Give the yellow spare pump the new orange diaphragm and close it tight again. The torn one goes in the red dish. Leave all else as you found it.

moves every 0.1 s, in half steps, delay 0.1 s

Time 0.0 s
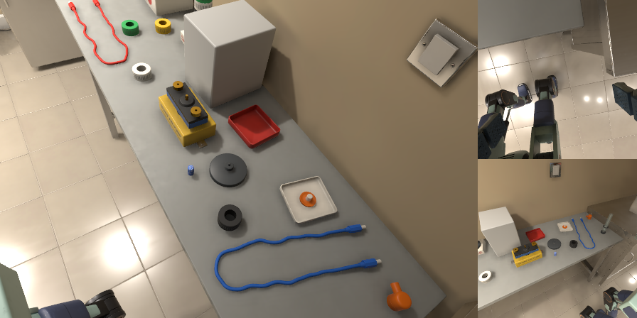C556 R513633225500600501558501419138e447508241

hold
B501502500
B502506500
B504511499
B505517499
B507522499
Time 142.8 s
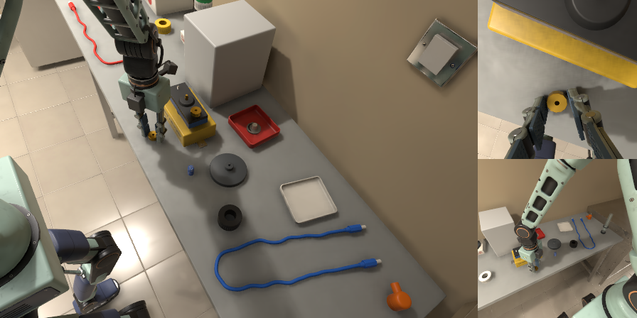C556 R464664378500600500593500464026e457524326

hold
hold
hold
hold
R499484502
R499470502500496500500
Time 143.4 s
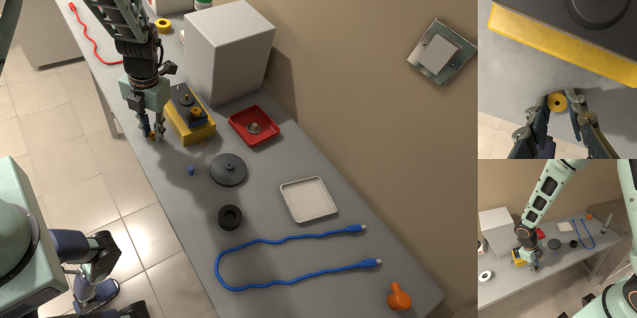C556 R464664378500600500593500464025e457524326

R500464500500480500500
R500462500500462500500
R500452500500438500500
R500436500500416500500
R502424501500400500500
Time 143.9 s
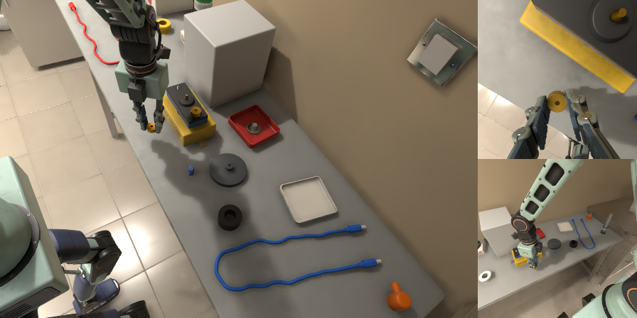C556 R464652378500600500600500501025e454519316

R501422503498394499500e504486450
R505430510498390499500e515496461
R511444521497390501500e526506478
R520462538497390501500
R527478553500392500500
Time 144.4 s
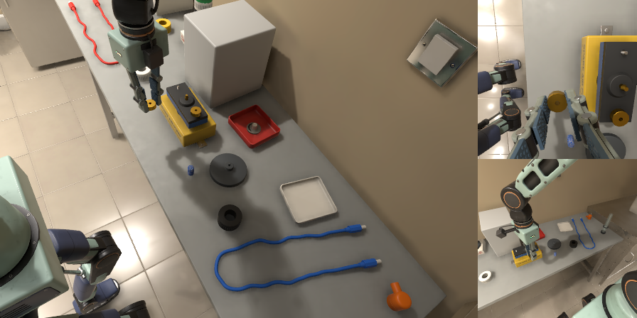C556 R465634381500600500560500580025e457517307

R533490566500388500500
R535498571500390500500
R536502574500392500500
R535504571501392498500
R526516555503400499500
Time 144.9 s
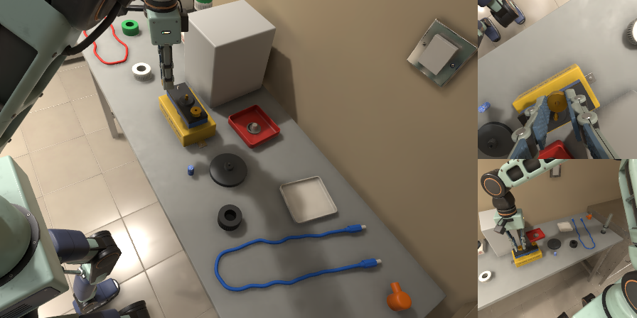C556 R474631398499600499461501592025e475532316

R516528536503412499500e538556523
R509530516503434499500
R503524503500458500500
R498512499500480500500
hold
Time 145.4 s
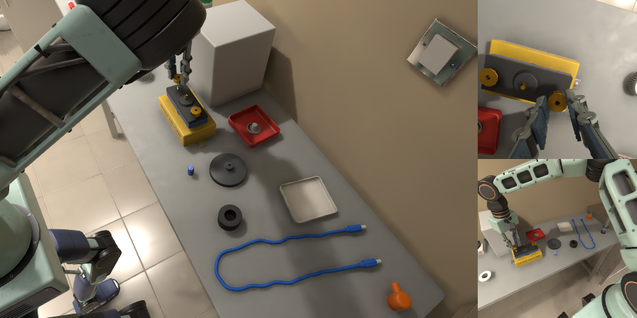C556 R478637407500600500410500544025e484545322

hold
hold
R500510500
R498520499
R498522499
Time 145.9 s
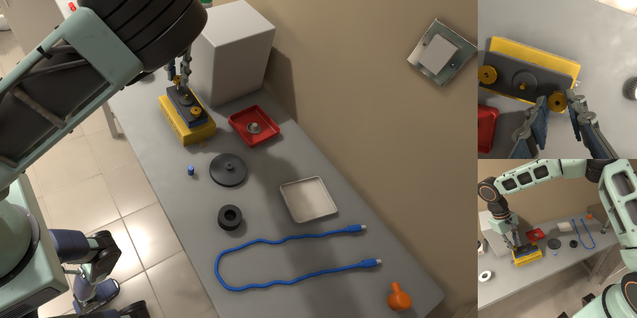C556 R478639407500600500409500541025e484545322

R499518497
R501510498
hold
R500504500
hold
R500504500500508500500
